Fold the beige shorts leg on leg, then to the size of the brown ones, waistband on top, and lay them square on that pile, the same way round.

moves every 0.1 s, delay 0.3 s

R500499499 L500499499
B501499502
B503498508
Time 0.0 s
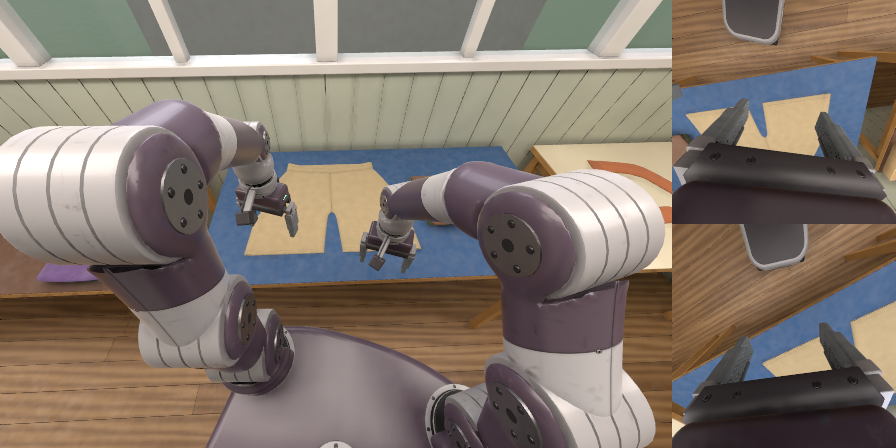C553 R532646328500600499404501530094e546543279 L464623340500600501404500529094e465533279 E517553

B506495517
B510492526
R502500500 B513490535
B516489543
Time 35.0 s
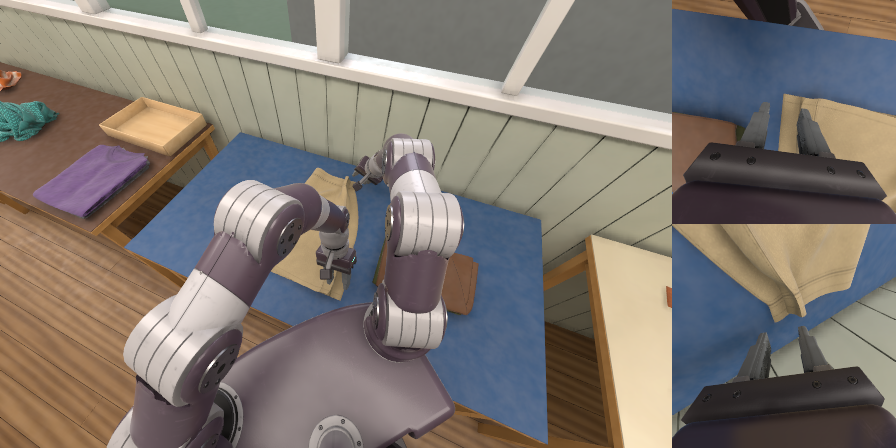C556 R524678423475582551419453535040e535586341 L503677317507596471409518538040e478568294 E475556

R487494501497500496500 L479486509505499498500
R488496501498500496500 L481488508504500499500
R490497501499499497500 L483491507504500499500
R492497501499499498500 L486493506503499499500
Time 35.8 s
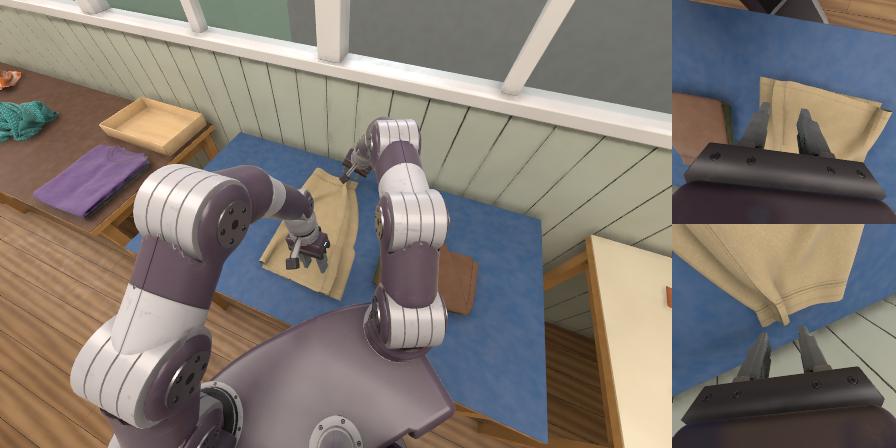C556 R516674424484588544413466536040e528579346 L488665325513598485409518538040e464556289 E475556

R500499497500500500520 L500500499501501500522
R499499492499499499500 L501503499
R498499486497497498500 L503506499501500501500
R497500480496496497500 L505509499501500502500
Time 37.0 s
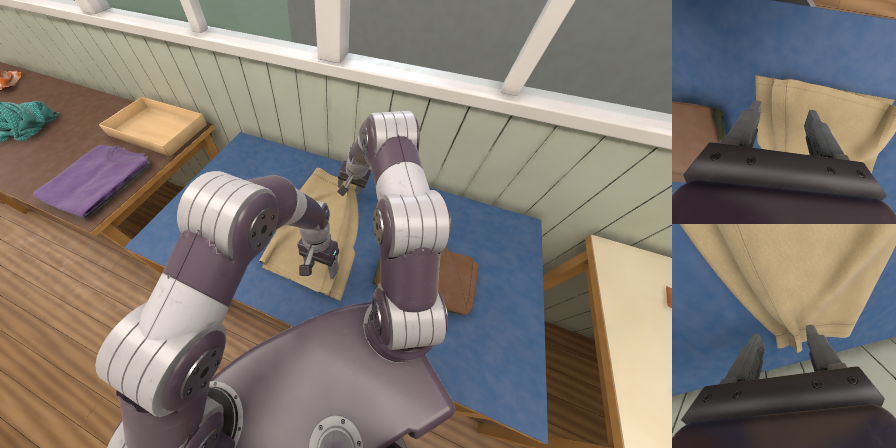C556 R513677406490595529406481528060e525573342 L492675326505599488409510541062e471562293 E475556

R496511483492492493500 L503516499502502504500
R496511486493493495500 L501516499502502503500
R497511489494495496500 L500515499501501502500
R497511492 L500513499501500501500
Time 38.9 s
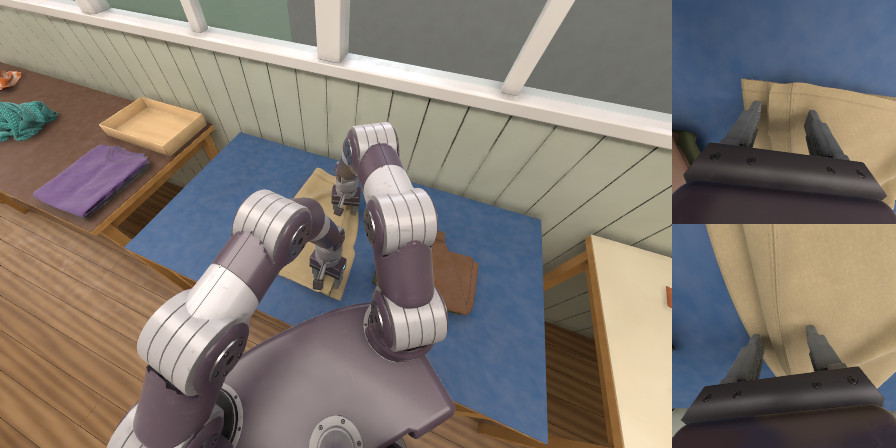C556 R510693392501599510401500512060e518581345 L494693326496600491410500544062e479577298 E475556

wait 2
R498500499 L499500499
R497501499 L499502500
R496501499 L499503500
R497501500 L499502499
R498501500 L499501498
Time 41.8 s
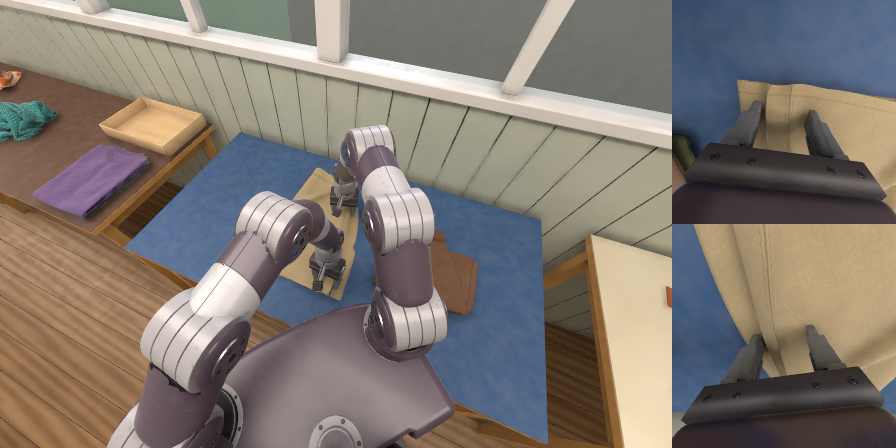C556 R509695393501599510401500512060e517583346 L494696326496600491410500544062e479579299 E475556

hold
L500500499
L500500499
hold
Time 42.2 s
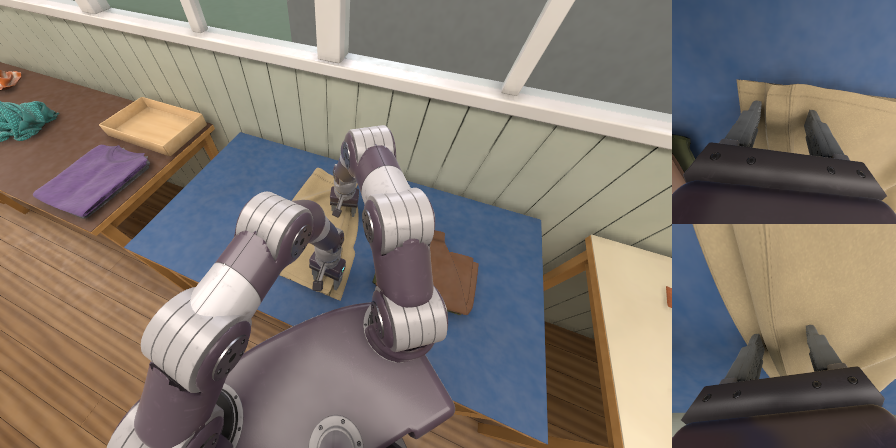C556 R509695393501599510401500512060e517583346 L494696326496600491410500544062e480579299 E475556

hold
R499499499500500499492 L500499499499500500492
L500500499
R500500499
R500500499500500500492 L499500499501500500492
hold
R500499498501500500492 L500500498500500500492
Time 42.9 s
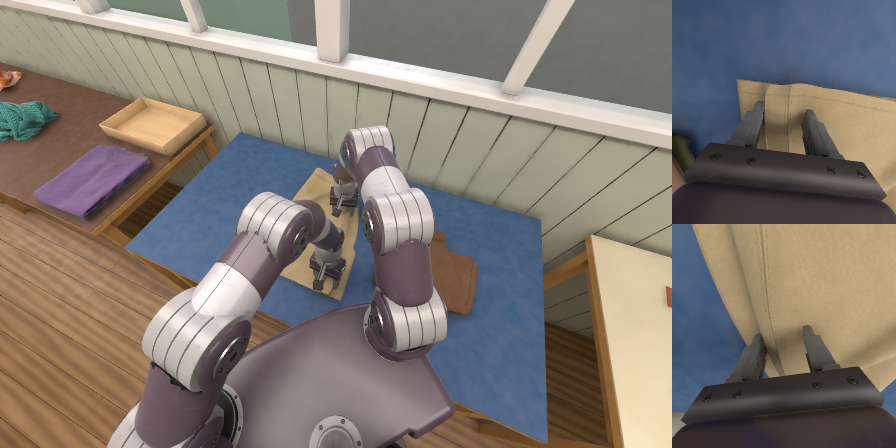C556 R509695393501599510401500512052e517584346 L494696326495599490410500544054e480579300 E475556

hold
R500500499500500500492 L500499499500500500492
hold
R500499499500500499492 L500500499500500500492
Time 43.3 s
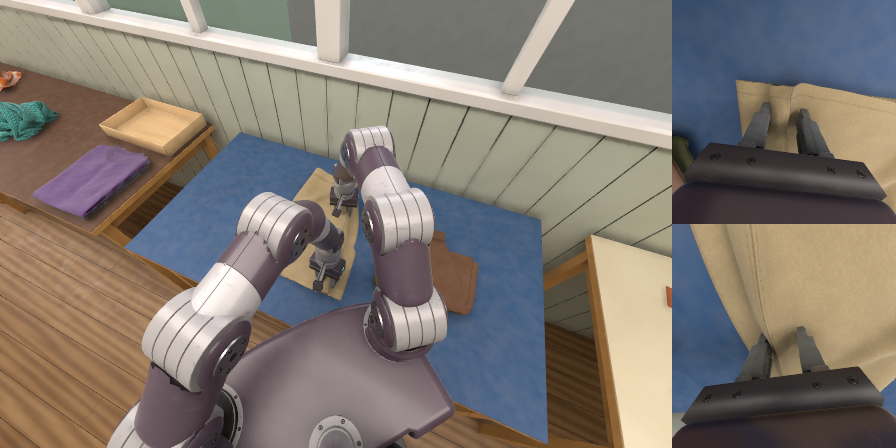C556 R509695393501599510401500512037e517583346 L494696326495599491410500544038e480579299 E475556

hold
R500499499500500500492 L500500499500500500492
R500500499
R500500499500500500494 L499500498500500500494
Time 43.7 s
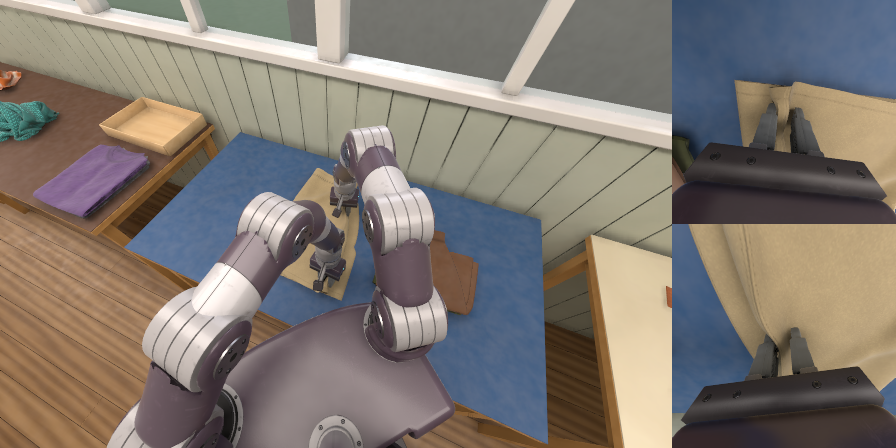C556 R509695393501599510401500512021e517583346 L494696326495599491410500544023e480579299 E475556

R500499499
R500499499501500499497 L499500498500500500496
hold
R500500499500500500500 L500501498
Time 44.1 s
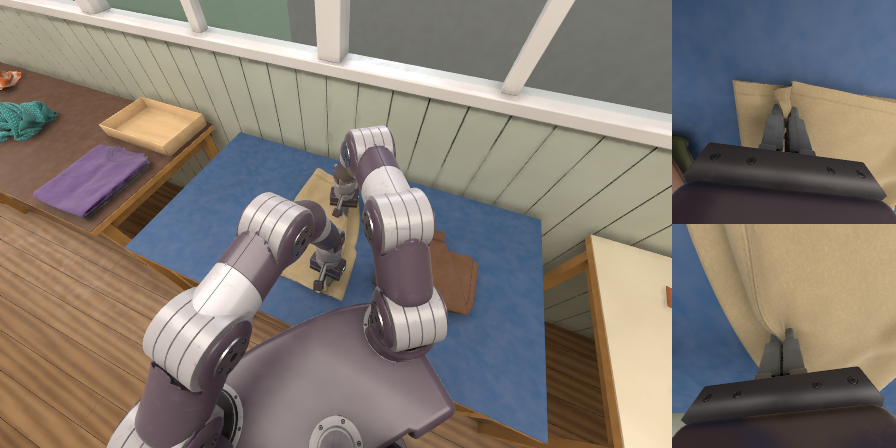C556 R509695393501599510401500512007e517584346 L494696326495599491410499544010e480579299 E475556

L500501499
R500499499 L500500499499500499497
hold
L499501498500500500500
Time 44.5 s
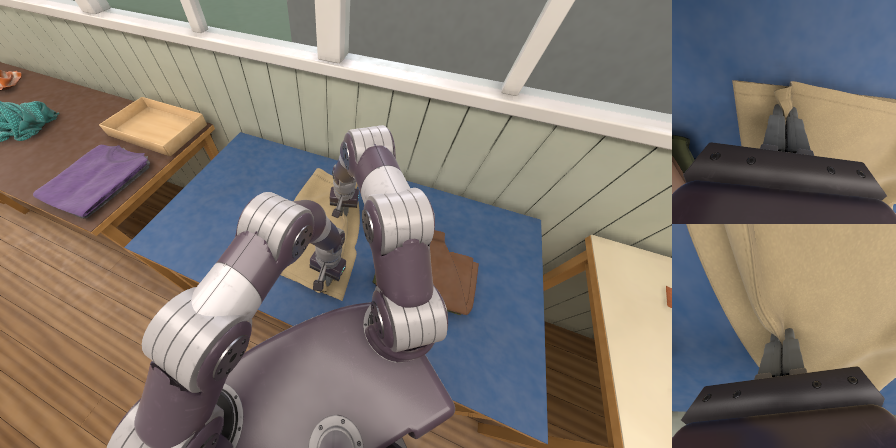C556 R509695393501599511401500512006e517583346 L494696326495599491410499544007e480579299 E475556

L499500498
hold
hold
hold
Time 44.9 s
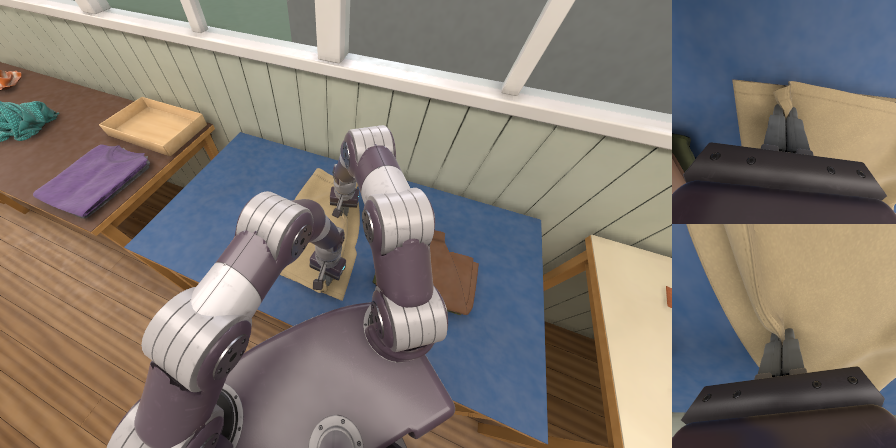C556 R509695393501599510401500512006e517583346 L494696326495599491410500544006e480579299 E475556

hold
R500500499 L500500498
hold
hold
R500499499
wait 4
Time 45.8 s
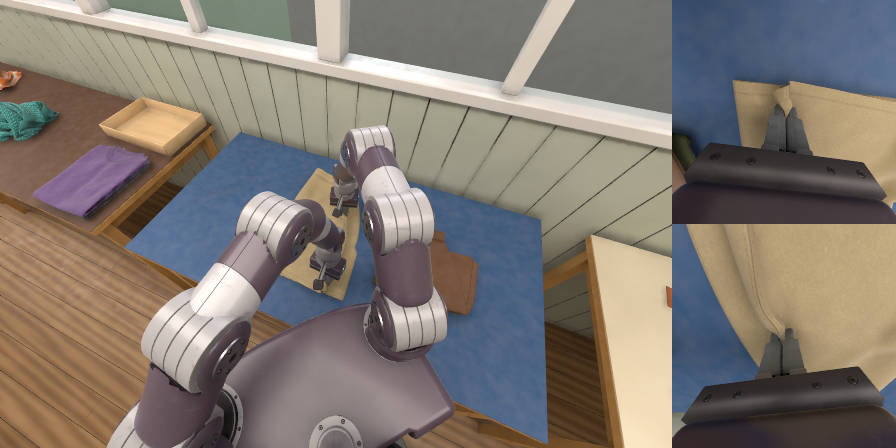C556 R509695393501599510401500512006e517583346 L494695326495599491410499544005e480579299 E475556

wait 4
R500498499501500502500 L500499498
R501495499502500504500 L500497498500499501500
R502493499503500506500 L501496498500499502500
R503492499504500508500 L501495498500499502500
R504492498504500509500 L502495497500499502500
R505493498505500510500 L503495497500499503500
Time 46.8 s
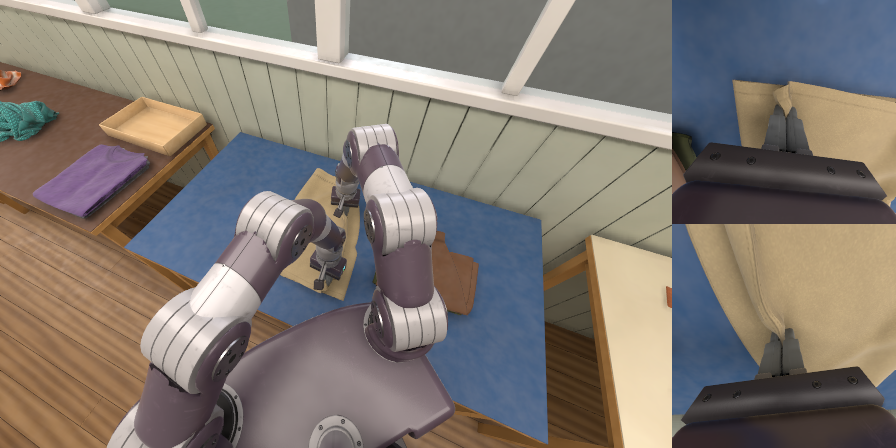C556 R509694393497599512401496512006e518582345 L494695326494599491410499543005e480578299 E475556

R505496498505500511500 L504497497500499503500
R506498498505500512500 L505498497500498503500
R506499497505500512500 L506499496500498504497
R507498497505500512500 L508499496500499504500
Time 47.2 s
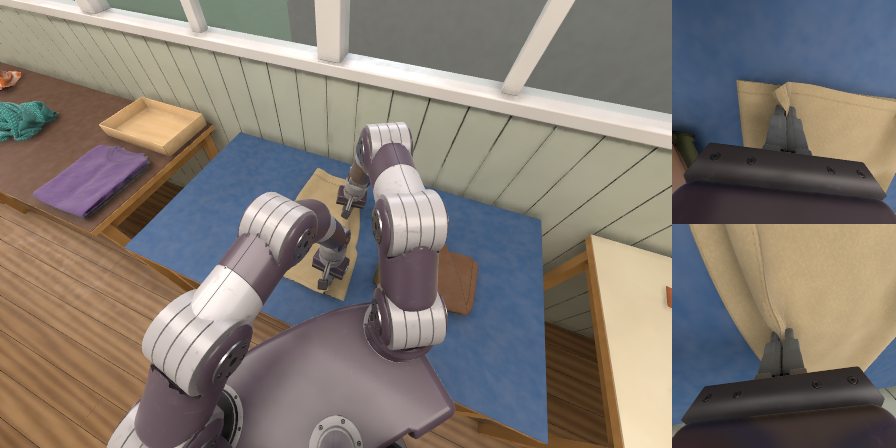C556 R510692392485597517402483511006e524579343 L495693326491599491410496542004e481577298 E475556

R507498497505500512500 L509499495500499503500
R507499497505500512500 L509499495500499503500
R506499498505500511500 L508500495
R506499498504500509500 L508500496500499502500
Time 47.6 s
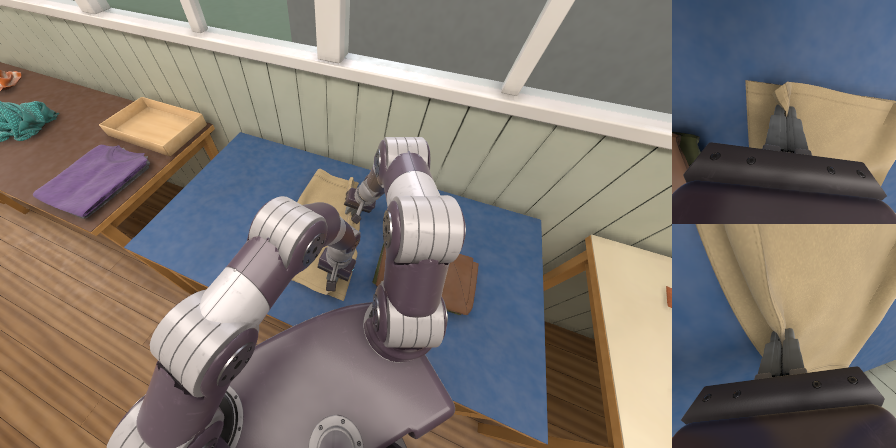C556 R513692392466591525408463509006e531583338 L499693324485598490409490540004e485579297 E475556

R505499498504500507500 L507499496500499502500
R504499497503500506500 L506499496
hold
hold
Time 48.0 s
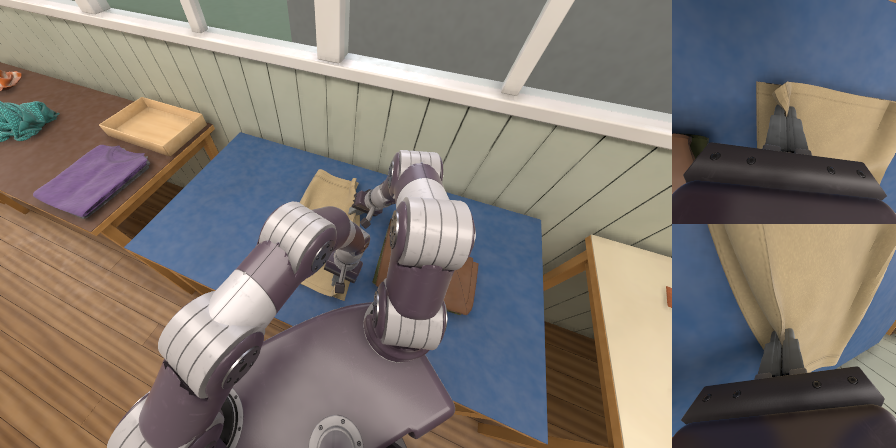C556 R515692392454583530414450507006e538587334 L502693323482598490409488539004e488580295 E475556

hold
hold
L500499499500499501500
hold
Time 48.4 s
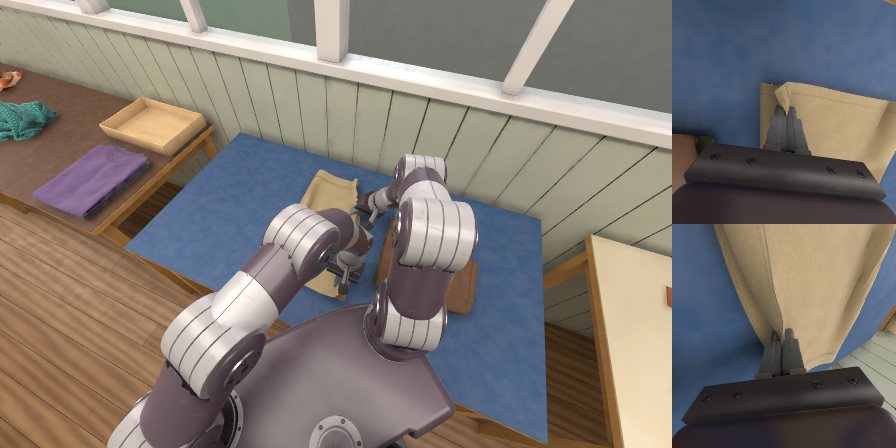C556 R517692391450580533416445505006e540589333 L503693322481598490409487539004e489581295 E475556

L500499499500500500500
hold
hold
hold
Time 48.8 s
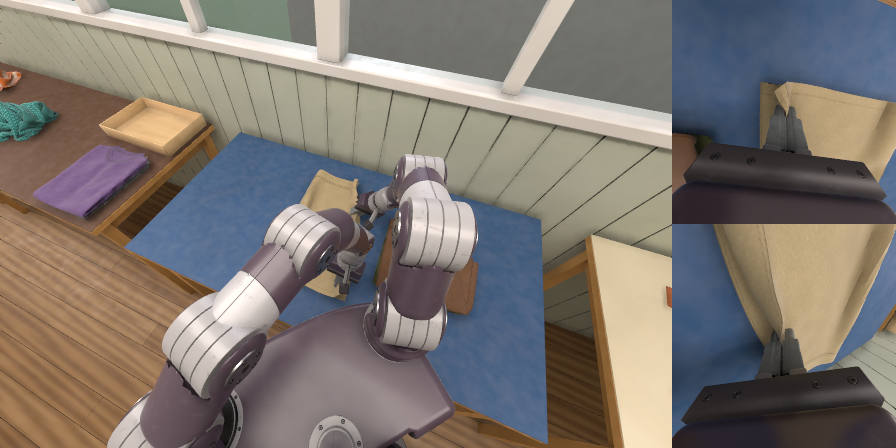C556 R517692391450580532416445505006e540589333 L503693322481598489409486538003e489581295 E475556

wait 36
R500498499500500500518 L500499498500500500522
hold
hold
hold
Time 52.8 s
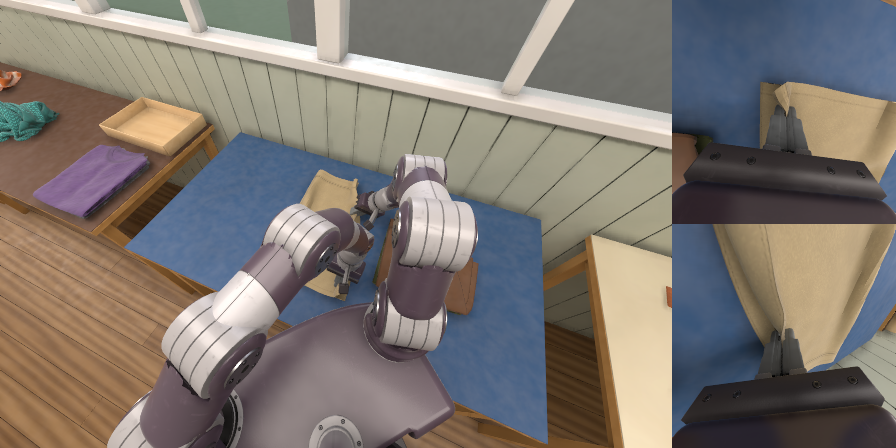C556 R517692391450580532416445505006e540589333 L503693323481598489409486538003e489581295 E475556

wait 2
R500499499
R502499499 L502500498499500499500
R505499498 L504500497498500498500
R507499498 L506499496497500497500
R508499498 L507499496496500497500
R509499498 L507499495496500496500
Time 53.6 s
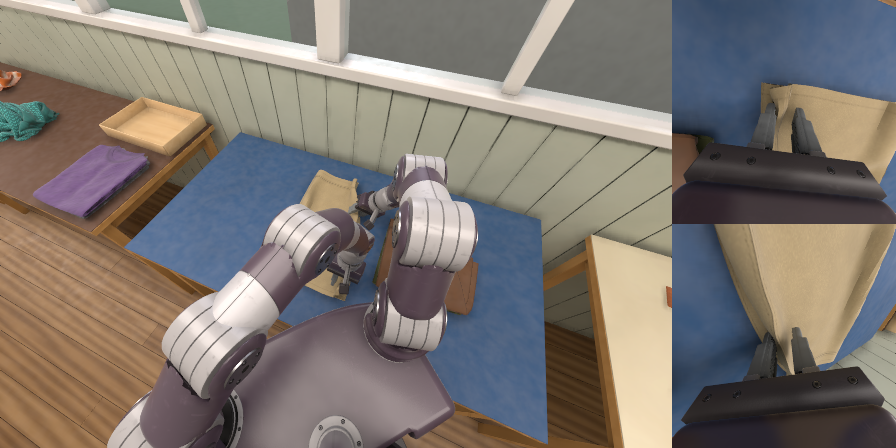C556 R517691391450580532416445505024e540589333 L504693322481598489409487538026e489581295 E475556

R509499498 L507499495496500496500
R509498498 L508499495495500495500
R510497498 L508499495495500495500
R510497498500500501500 L506499495494500495500
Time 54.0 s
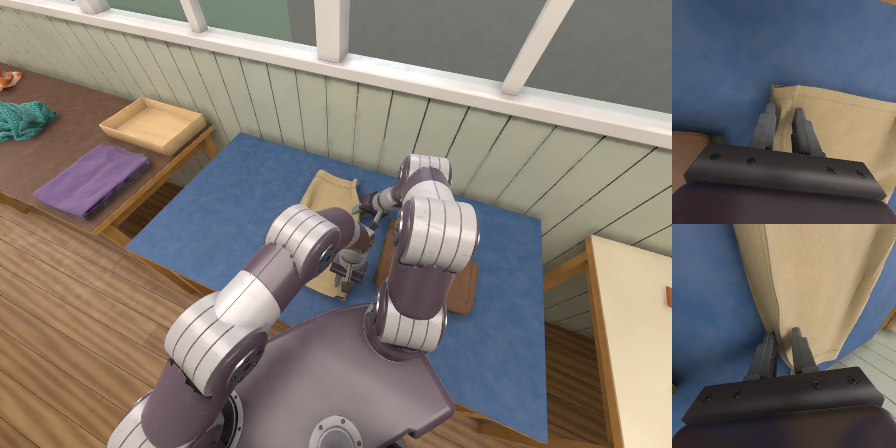C556 R521692391450580532417445505024e542589333 L507693321486598483408493539026e489582295 E475556

R509497498 L505499496494500495500
R509497498 L505499496494500494500
R509496498 L504499496494500494500
R508496497 L502499496494500494500
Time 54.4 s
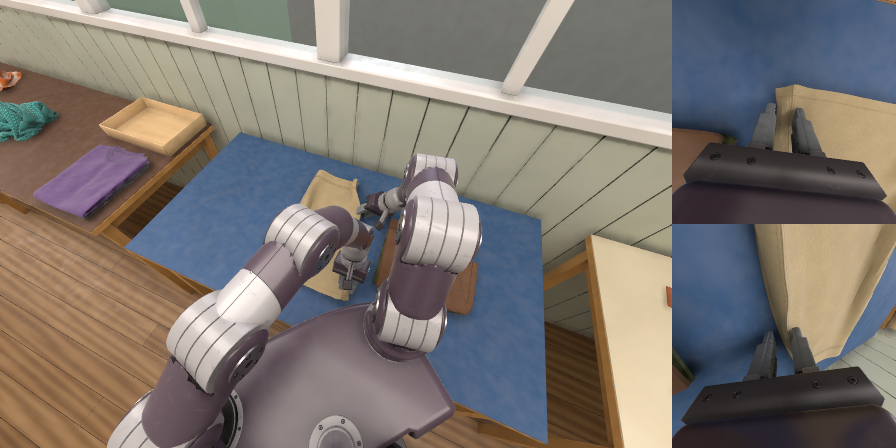C556 R525691391449580532417445505024e545589333 L510693319492597476408502539026e489583297 E475556

R507494497500500499500 L501496497495499495500
R506489497499500496500 L499490496498499496500
R505483496498500494500 L497482496501500498500
R504476497497500494500 L495474496502500499500
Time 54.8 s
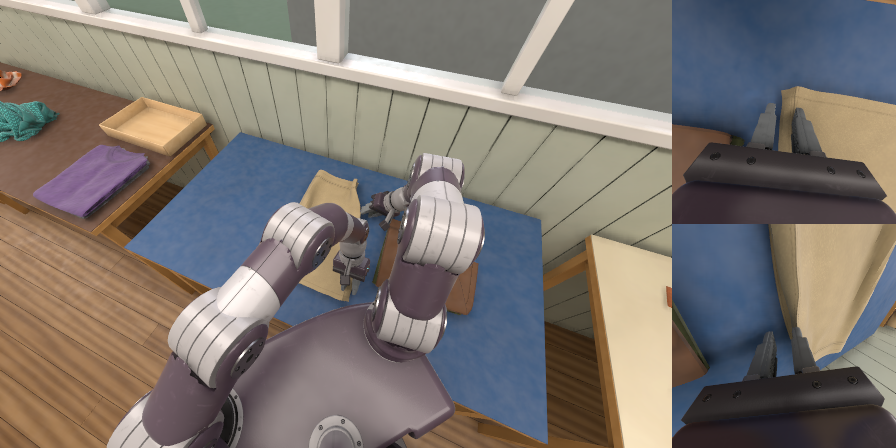C556 R529690390449580532417444505024e547588332 L512693318500595468409513539026e487585299 E475556

R503472498497499493500 L495469496503499499500
R501473499498497492500 L492470497504499499500
R499476499498495490500 L488472499505499499500
R496478498498493489500 L481474502505499499500
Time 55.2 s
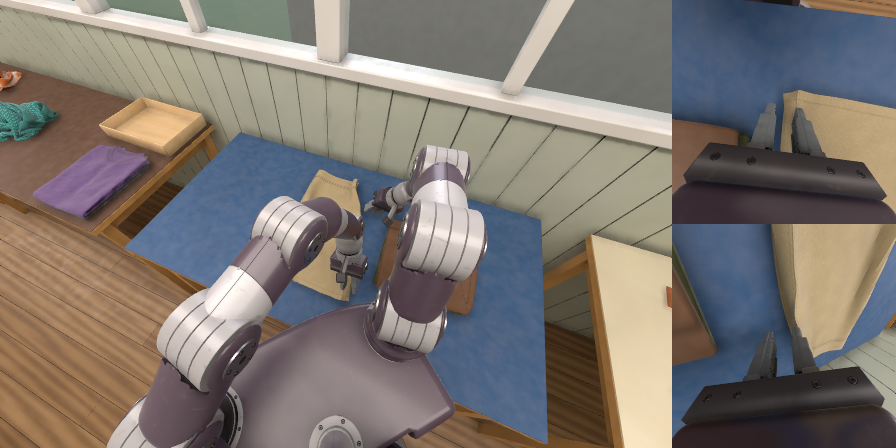C556 R531684389454584530413450507024e546581330 L511686317504594467409517538025e484579297 E475556

R495479498498492489500 L474476505506499499500
R493480498498492489500 L468478507506500499500
R492482497498492490500 L466479509505500499500
R491484497498493491500 L467481509504499500500
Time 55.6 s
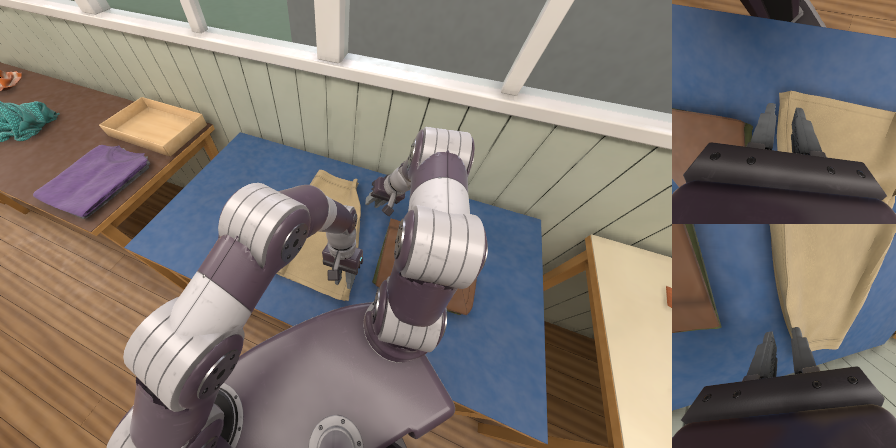C556 R531674389465590525407463502024e542571328 L506674317507596474409516538025e478566292 E475556

R492486497499494492500 L469483508504499500500
R493488498499495493500 L472485507504500500500
R494490498499496495500 L478489505503500500500
L488494503
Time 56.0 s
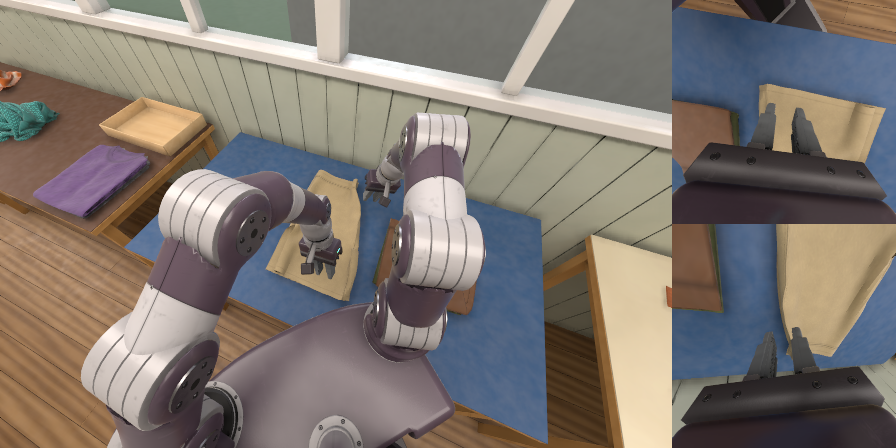C556 R529667388475595520403476494024e537564327 L494666321509598481409515538025e469557289 E475556

hold
hold
hold
R494502509501503500483 L496499498500501500540
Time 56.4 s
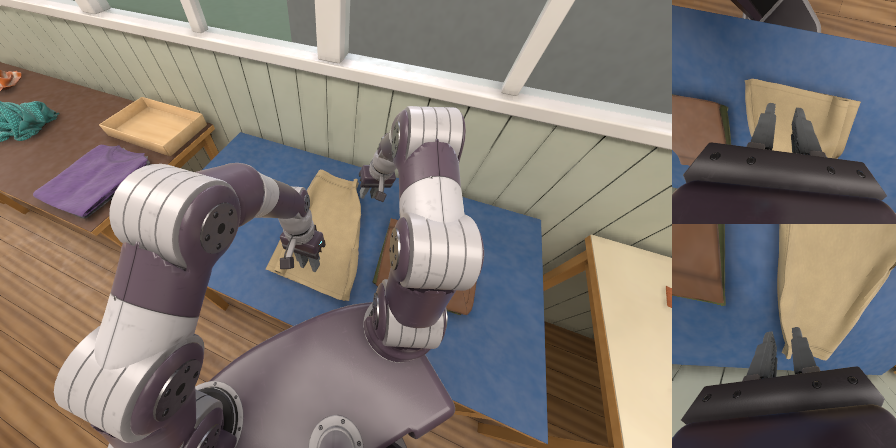C556 R527663387483597517402485487024e534561326 L484660324510599486409514538025e463553286 E475556

R489506521501506501500 L493499498501502500540
R486510532502508502500 L492499499501502500540
R485513538503510502500 L491499499500502500513
R483514542504512502500 L490499499500503500500
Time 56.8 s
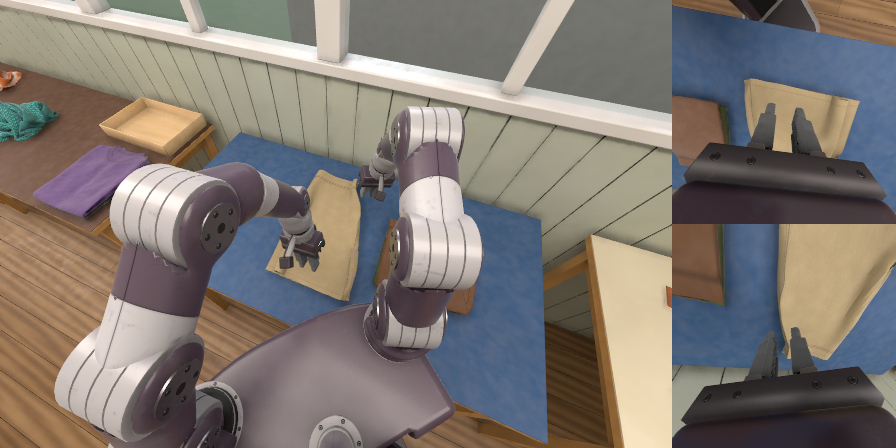C556 R526663389483597518402485489007e533562327 L483660324509599486409514539031e462553287 E475556

R481514544504514502500 L489499498501504500500
R481515544505515503500 L488499498501504501500
R482516542506516503500 L486499498501503501500
R484516538506517503500 L486498498501504500500
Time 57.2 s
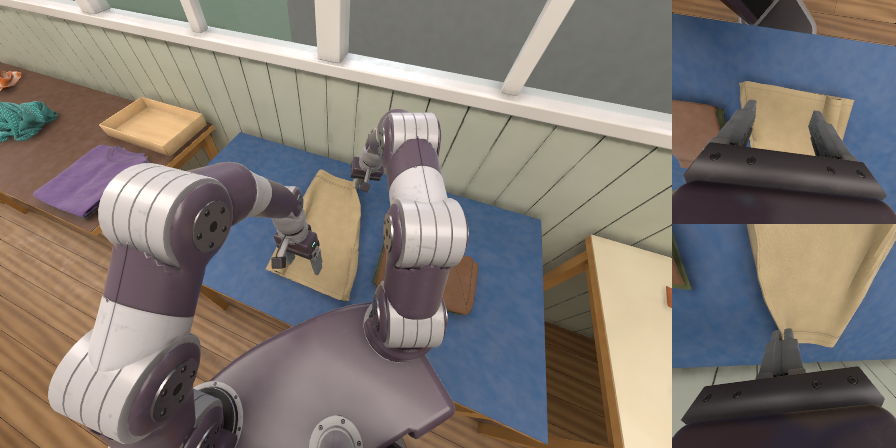C556 R520669404484596523402483503004e530571337 L479660324509599486410514542075e461552286 E475556

R486516532505517503500 L485498498501504500500
R490515521505514503500 L484499498501505501500
R494514513504510502500 L484499498501505501500
R496513508503506501500 L483498498501505500500
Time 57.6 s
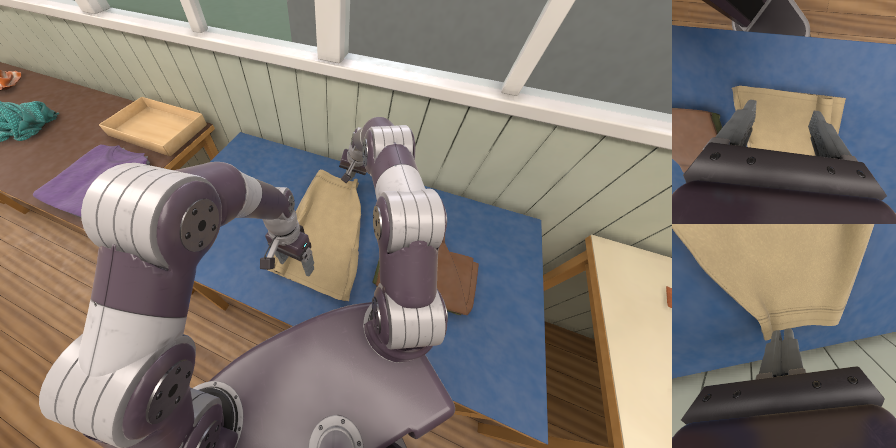C556 R513676423487594531405479524004e526584347 L474660323508599487413513547075e458551285 E475556

R497513505 L482499498502505500500
R497512503 L482499499502505501500
R498511503 L482499498501505501500
R498510502 L481498498501506500500
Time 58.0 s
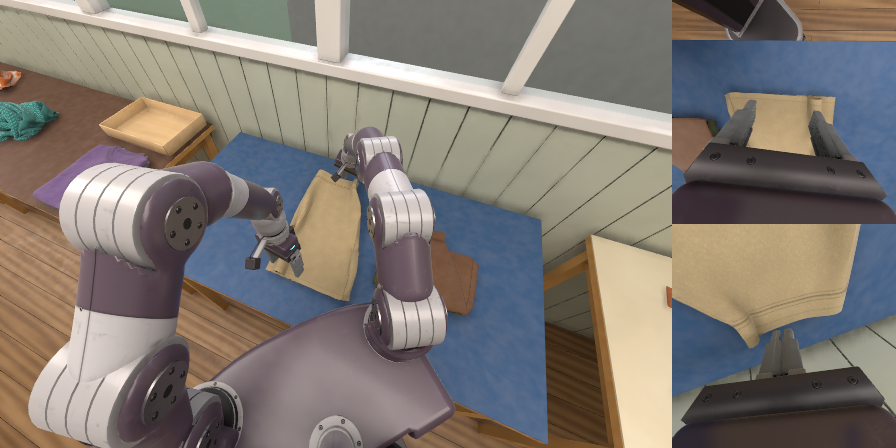C556 R510682430490592537411475537004e523593350 L468660323506599488416512553075e455550284 E475556

R499509501 L480498498501506500500
R499506500 L480499498502506501500
R499505499 L480499498502505501500
R499504499 L480498498501505501500
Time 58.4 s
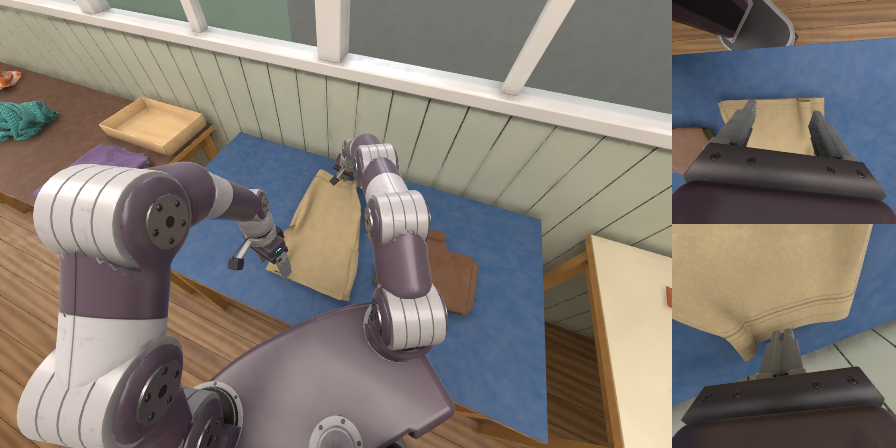C556 R510688432490592537411475538004e522599352 L461660323505599490420510559075e451549283 E475556

R500503499 L480498498501506501500
R504501498 L480499498501506501500
R507499496 L480499498502506500500
R510499494 L480499498502506500500
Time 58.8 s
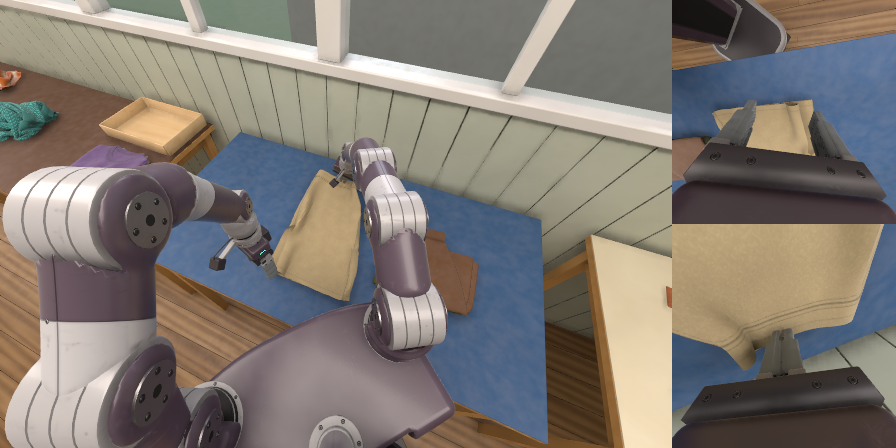C556 R509691432490592538411475538004e522601352 L451659322504600492426508567075e448548282 E475556

R512499493 L480499498501506501500
R514499493 L480499498501506501500
R515499493 L481498499502505501500
R515500492 L481498499502505501500
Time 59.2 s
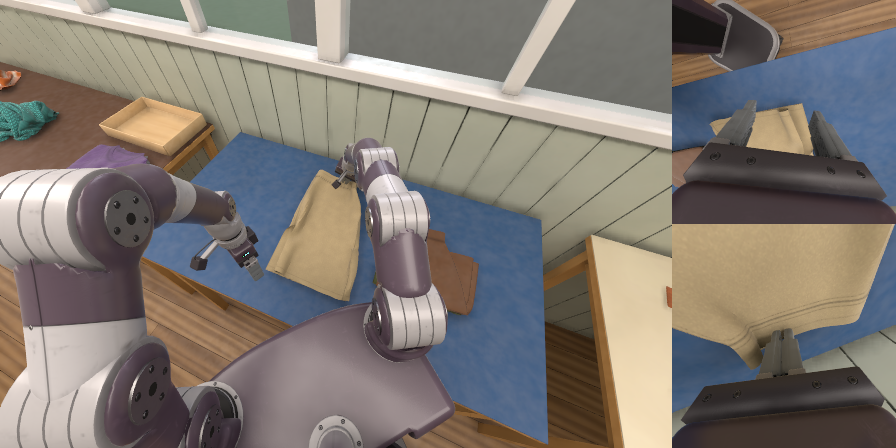C556 R512692431490592538411475538004e524600352 L443659322503600494433507573075e444548281 E475556

R516499491 L481498498501506501500
R516499491 L482499498501506500500
R516499492 L483499498501505500500
R515499493 L483499498502505501500
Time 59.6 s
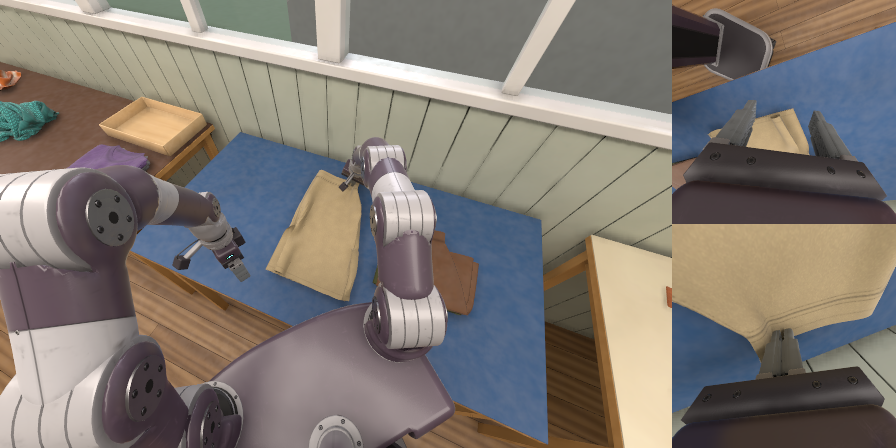C556 R518692428490592538411474538004e527598351 L434659322502600495439505579075e440548280 E475556

R514499492 L483499499502505501500
R513498492 L484499499501504501500
R512498493 L485499498501504501500
R510496493 L486499498501504500500
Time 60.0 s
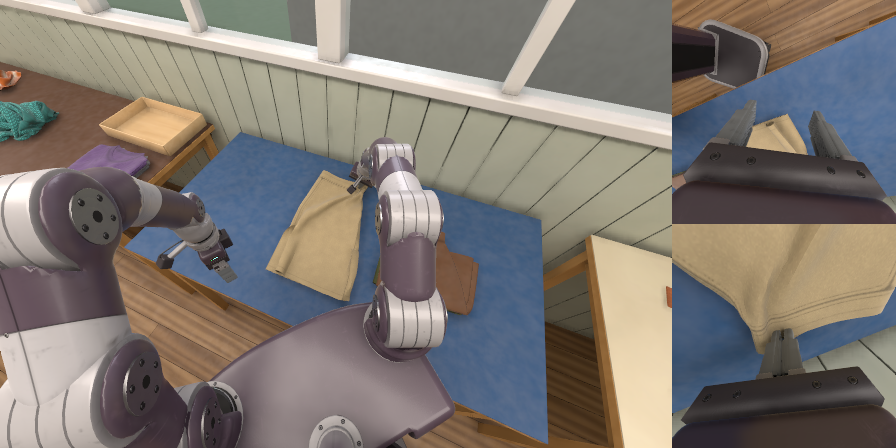C556 R525692425489592538411474537004e531596350 L427658322501600497446503584075e437548279 E475556

R509493493 L486498498501504500500
R507487493 L487498499501503501500
R506482494 L488499499501503501500
R505480494 L490499499501503500500
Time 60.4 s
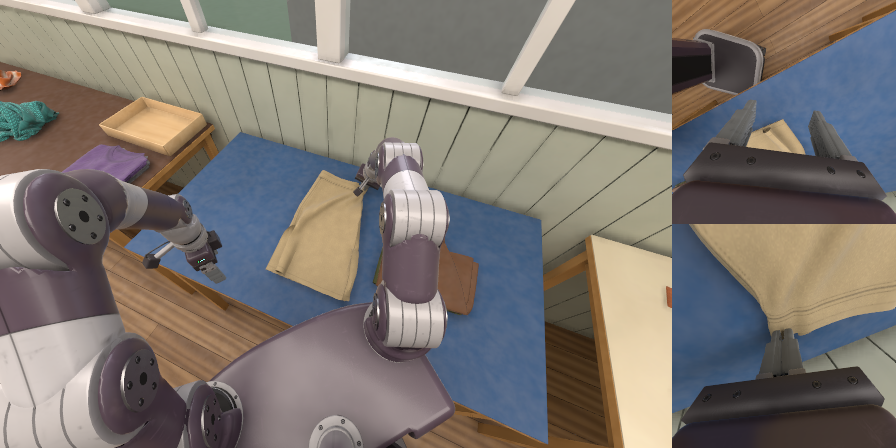C556 R530692423489592538411474538004e534594348 L420658321501600498451502587075e434548279 E475556

R504481494 L491499498501503500500
R503483495 L492499498
R502486496 L493499498500502500500
L496499499
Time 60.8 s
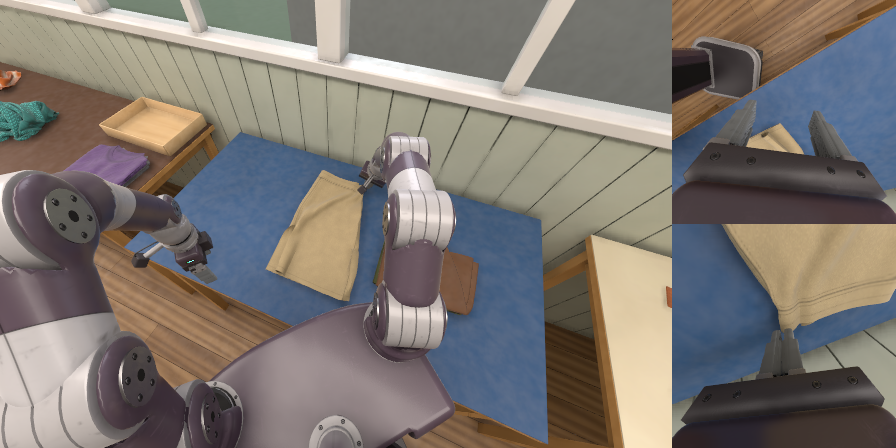C556 R533686421489592538411474537004e536588346 L415658321500600499455501590075e431548279 E475556

R500497499
hold
hold
hold
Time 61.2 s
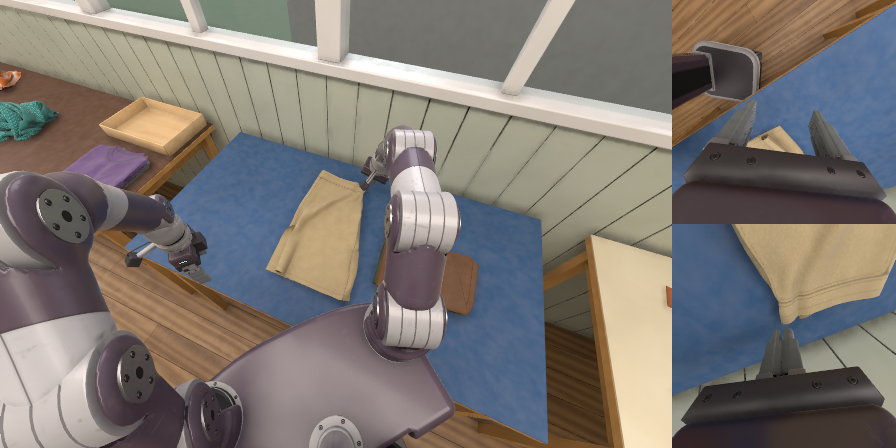C556 R534680419489592538411474538004e536584344 L413658321500600500458500591075e430548279 E475556

B501502494
B502507485
L499500499 B503512474
L498500498501500500500 B505516463
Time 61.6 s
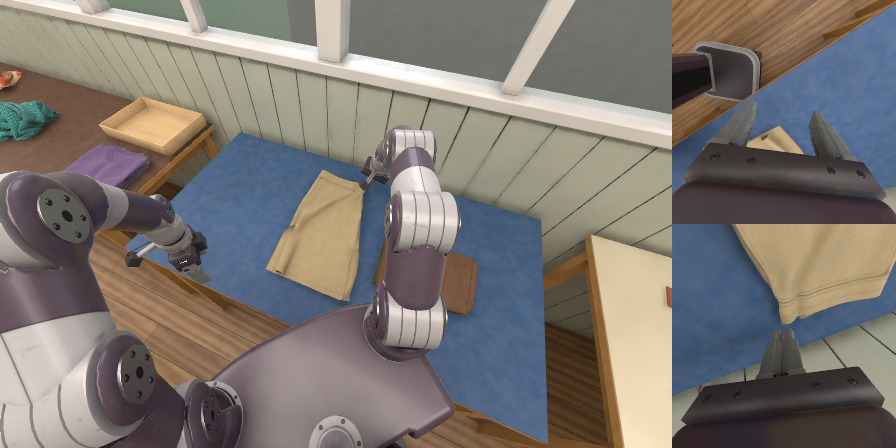C556 R534681419489592538411474538004e536584344 L413658321500600500458500591075e430548278 E475556

B506521453
B508525444
B509528436
B510530430
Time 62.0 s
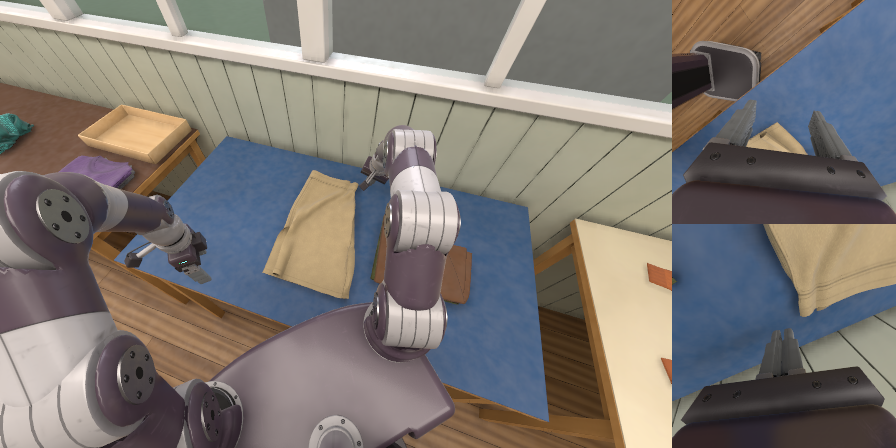C556 R533680419489592538411474538004e536584344 L412658321500600500458500591075e430548278 E475556

B511533425
B512534421
B512535420
B512535420
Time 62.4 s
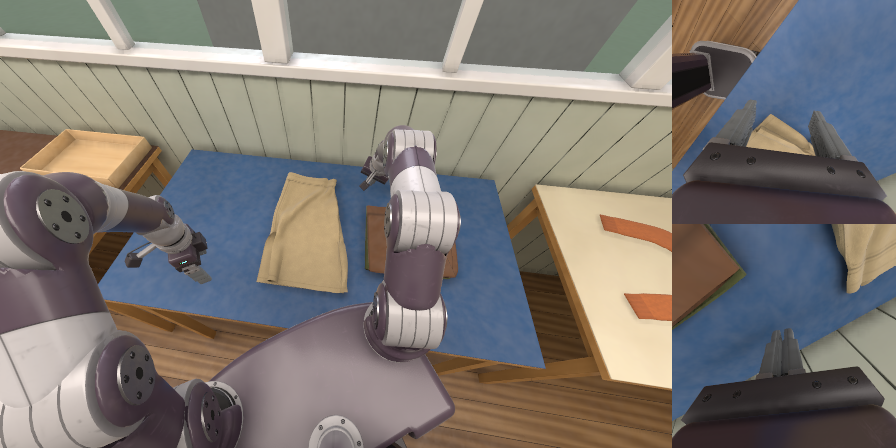C556 R533681419489592538411474538004e536584344 L413658321500600500458500591075e430548278 E475556

B512535421
B512533423
B511531427
B509529434
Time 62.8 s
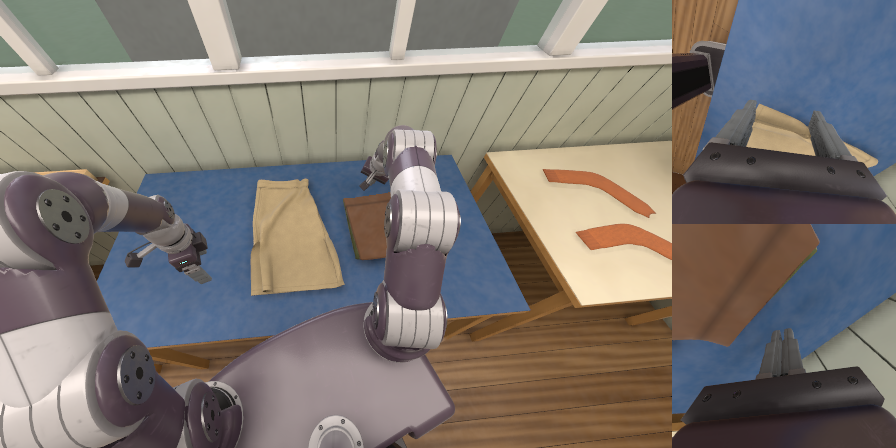C556 R534680419489592538411474538004e535584346 L413658321500600500458500591075e431548277 E475556

B508526441
L500499499 B507522450
B506518459
B504514469
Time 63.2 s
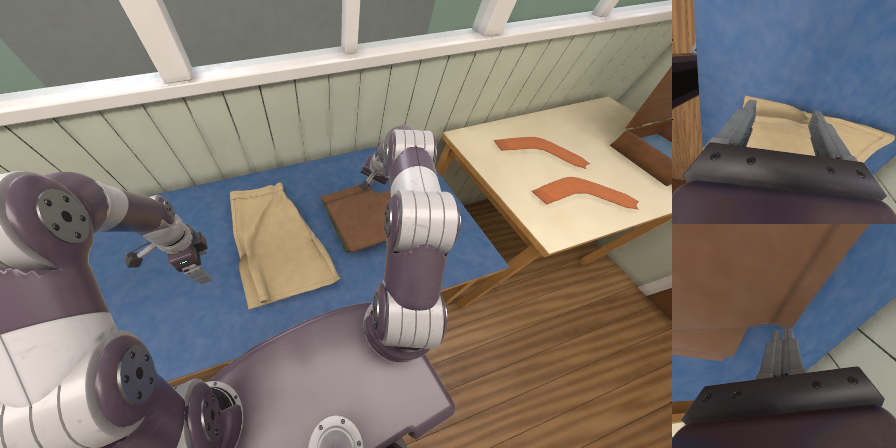C556 R534681419489592538411474538004e536584344 L413658321500600500458500591075e430548278 E475556

B502509480
B501504491
hold
hold
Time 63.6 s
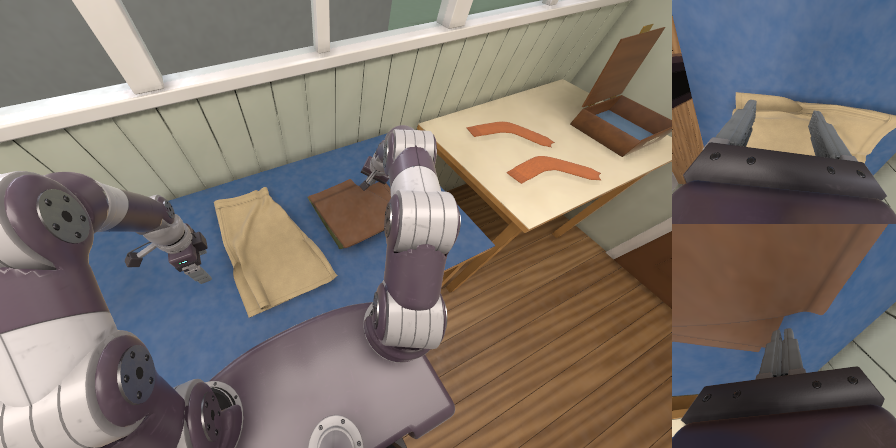C556 R534680419489592538411474538004e537584344 L413658321500600500458500591075e430548278 E475556

hold
hold
hold
hold
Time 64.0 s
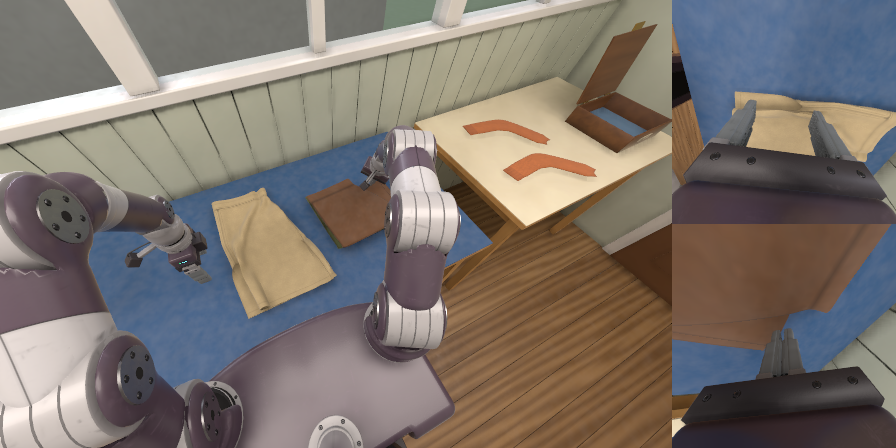C556 R533681419489592538411474538004e536584344 L413658321500600500458500591075e430548278 E475556

hold
E507501
E529502
E559505
E583507
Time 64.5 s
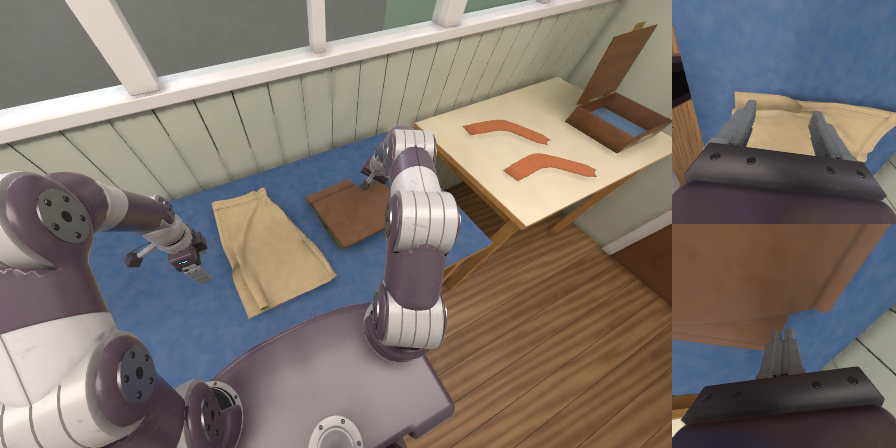C556 R534681419489592538411474538004e536584344 L413658321500600500458500591075e430548278 E475556

E588507
E570506
hold
hold
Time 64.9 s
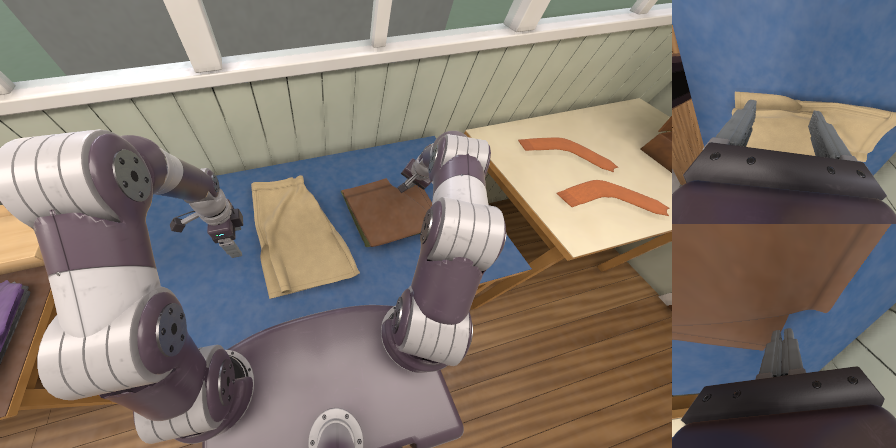C557 R569680410497592539420474554004e557583336 L431658337500600500476500597075e440548291 E486557

hold
hold
hold
hold
